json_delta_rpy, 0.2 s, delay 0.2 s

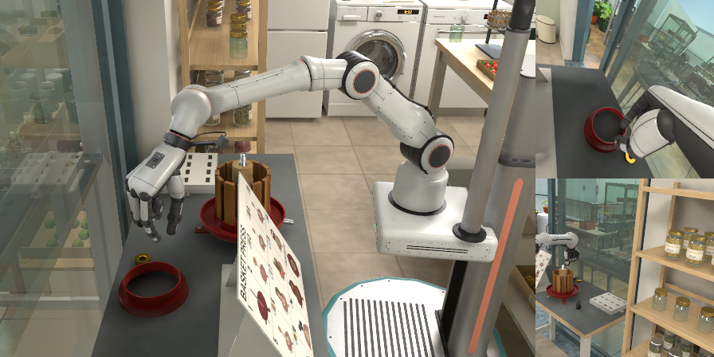R 709 447 136, -7 8 -99, 63 77 1, 7, tips 21 46 177, 22 86 178, 9 62 105, -14 57 94, -30 55 85. Base. Camera 388 1469 870, 7 -87 -49, -99 -10 2

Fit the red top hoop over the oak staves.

{"arm": {"position": {"x": 5.0, "y": 14.7, "z": -24.5}, "rotation": {"roll": -0.3, "pitch": 0.1, "yaw": -0.3}}}
